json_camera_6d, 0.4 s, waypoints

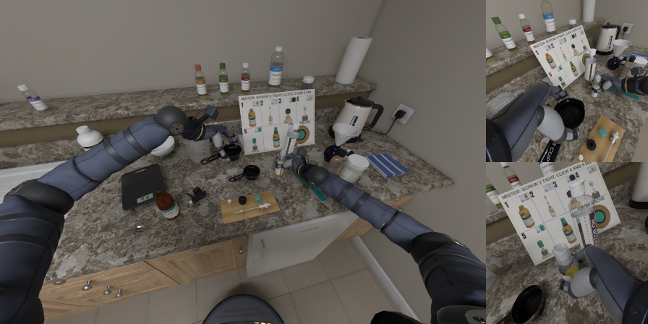R 155 6 752, -75 17 64, 41 -64 65, 12, tips 15 31 124, 24 57 125, 7 61 125, -10 41 61, -22 40 55. L -42 -37 565, 48 71 52, -26 68 -69, 59, tips 15 -9 125, 24 -84 126, 6 -83 126, -10 -42 58, -22 -40 53. Base. Head -3 45. Camera 1516, 0 -71 -71
{"right": {"position": [0.155, 0.006, 0.752], "rotation": [-0.520, -0.750, -0.408, 0.415, -0.640, 0.647], "gripper": 0.012, "thumb": [0.015, 0.031, 0.124], "index": [0.024, 0.057, 0.125], "middle": [0.007, 0.061, 0.125], "ring": [-0.010, 0.041, 0.061], "little": [-0.022, 0.040, 0.055]}, "left": {"position": [-0.042, -0.037, 0.565], "rotation": [0.840, -0.197, -0.505, -0.257, 0.677, -0.690], "gripper": 0.059, "thumb": [0.015, -0.009, 0.125], "index": [0.024, -0.084, 0.126], "middle": [0.006, -0.083, 0.126], "ring": [-0.010, -0.042, 0.058], "little": [-0.022, -0.040, 0.053]}, "base": [0.000, 0.000, 0.000], "head": [-0.050, 0.784]}

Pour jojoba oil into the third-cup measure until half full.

{"right": {"position": [0.145, -0.029, 0.711], "rotation": [-0.557, -0.716, -0.421, 0.418, -0.679, 0.603], "gripper": 0.000, "thumb": [0.015, 0.036, 0.123], "index": [0.023, 0.055, 0.125], "middle": [0.006, 0.058, 0.124], "ring": [-0.010, 0.041, 0.060], "little": [-0.022, 0.040, 0.054]}, "left": {"position": [-0.042, -0.037, 0.564], "rotation": [0.839, -0.198, -0.506, -0.256, 0.678, -0.689], "gripper": 0.044, "thumb": [0.016, -0.016, 0.125], "index": [0.023, -0.080, 0.126], "middle": [0.006, -0.079, 0.125], "ring": [-0.010, -0.042, 0.057], "little": [-0.021, -0.040, 0.053]}, "base": [0.000, 0.000, 0.000], "head": [-0.049, 0.784]}
